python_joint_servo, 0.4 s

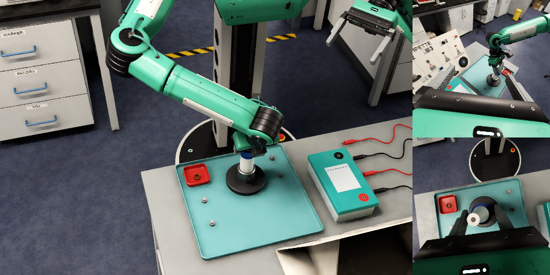R joints 88 30 -105 87 -68 91 -129, 539 -145 149, -48 -2 -88, -6 100 1, 55. L joints 48 37 -24 135 -114 81 15, 513 107 422, 54 -68 -49, -79 -61 -3, 110. Torso joints 696. Camera 1448 -444 1191, -67 14 -73, 20 98 0
right.servo_j([1.535, 0.516, -1.834, 1.520, -1.191, 1.586, -2.249])
right.gripper.move(0.055)
left.servo_j([0.833, 0.654, -0.413, 2.358, -1.988, 1.405, 0.264])
left.gripper.move(0.110)
torso.move(0.696)

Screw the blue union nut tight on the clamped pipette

right.servo_j([1.567, 0.456, -1.882, 1.521, -1.249, 1.635, -2.464])
right.gripper.move(0.033)
left.servo_j([0.833, 0.657, -0.415, 2.358, -1.987, 1.401, 0.264])
